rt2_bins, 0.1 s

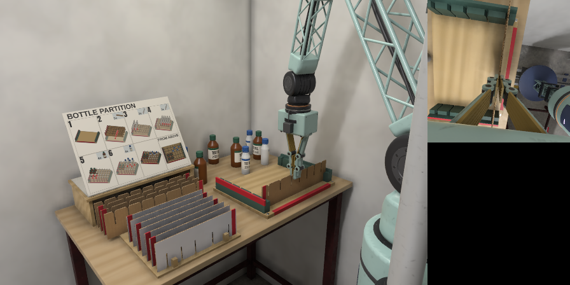R 537 -196 106, 0 0 -100, -100 0 0, 1. Camera -199 757 620, 75 -58 -31, -62 -78 -4

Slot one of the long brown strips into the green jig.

0 128 128 128 128 128 128 231
